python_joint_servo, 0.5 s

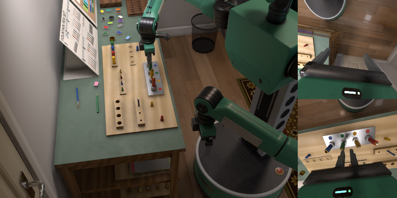R joints 80 87 -85 131 87 -87 68, 393 -410 136, 0 0 -100, 42 91 0, 17. L joints 90 43 -78 111 -85 102 -137, 530 178 245, 0 0 -100, 42 91 0, 110. Torso joints 591. Base. Camera 1037 690 1230, -34 -59 -73, -85 53 -4
right.servo_j([1.399, 1.519, -1.477, 2.280, 1.511, -1.520, 1.193])
right.gripper.move(0.017)
left.servo_j([1.574, 0.750, -1.353, 1.935, -1.491, 1.774, -2.383])
left.gripper.move(0.110)
torso.move(0.591)
base.move(0.000, 0.000, 0.000)

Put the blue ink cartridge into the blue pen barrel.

right.servo_j([1.480, 1.181, -1.565, 2.115, 1.498, -1.524, 1.367])
left.servo_j([1.577, 0.750, -1.351, 1.935, -1.488, 1.777, -2.382])
torso.move(0.589)
